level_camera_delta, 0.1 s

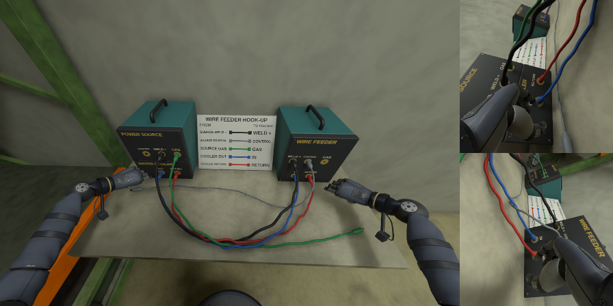R 439 562 377, 2 77 64, -88 -29 37, 19, tips 16 23 124, 15 71 126, 6 44 74, -10 41 66, -21 39 60. L -393 565 442, 1 77 64, -90 29 -33, 20, tips 15 -22 124, 15 -72 125, 7 -43 74, -10 -40 66, -22 -39 60. Base. Head 0 42. Camera 636, 0 67 74, 100 0 0

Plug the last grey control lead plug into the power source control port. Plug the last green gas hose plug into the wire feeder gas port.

R513501483498515495499t500500500i500500500m500500500r500500500l500500500 L491501495498484505499t500500500i500500500m500500500r500500500l500499500
